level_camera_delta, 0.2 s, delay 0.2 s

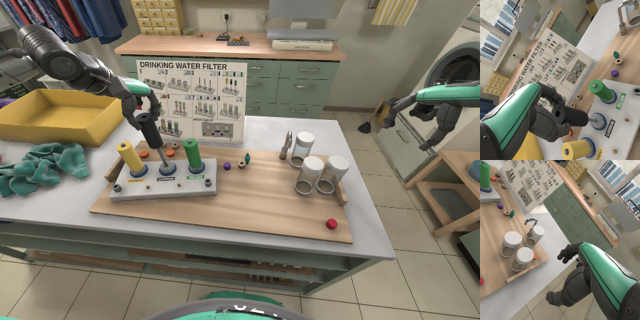R 380 269 328, -1 100 2, -39 -2 92, 68, tips 15 5 124, 24 89 125, 6 89 125, -10 40 66, -22 39 60. L -254 287 410, -14 99 8, -46 1 -89, 35, tips 15 -21 124, 23 -70 125, 7 -71 125, -10 -43 56, -22 -42 50. Base. Head 7 45. Camera 1390, 0 74 68, 100 1 0

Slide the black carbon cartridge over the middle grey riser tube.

R500500500t500500500i500501500m500500500r500500499l500500500 L501553500500500500485t501481496i499508498m500510497r500500500l500500500 B500500500
